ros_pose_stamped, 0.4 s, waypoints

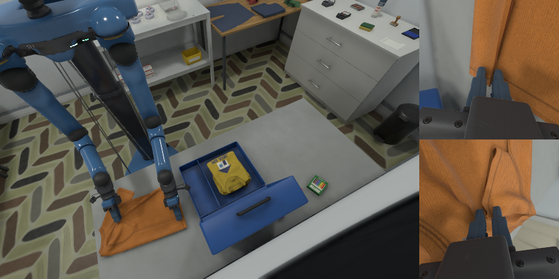R 572 -101 806, 72 -1 -69, 69 -1 72, 13. L 667 208 804, 71 -1 -70, -70 1 -71, 13. Base. Camera 938 368 1823, -54 11 -83, 30 95 -8
right_pose: {position: {x: 0.5722, y: -0.1015, z: 0.8056}, orientation: {x: 0.657, y: 0.644, z: 0.275, w: 0.278}}
right_gripper: {position: 0.0131}
left_pose: {position: {x: 0.6673, y: 0.2078, z: 0.8045}, orientation: {x: -0.648, y: 0.657, z: -0.274, w: 0.272}}
left_gripper: {position: 0.0128}
base: {forward: 0.0000, left: 0.0000, turn_left: 0.000}

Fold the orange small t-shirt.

right_pose: {position: {x: 0.5649, y: -0.1016, z: 0.8057}, orientation: {x: 0.657, y: 0.645, z: 0.275, w: 0.278}}
left_pose: {position: {x: 0.6597, y: 0.2076, z: 0.8039}, orientation: {x: -0.648, y: 0.657, z: -0.274, w: 0.272}}
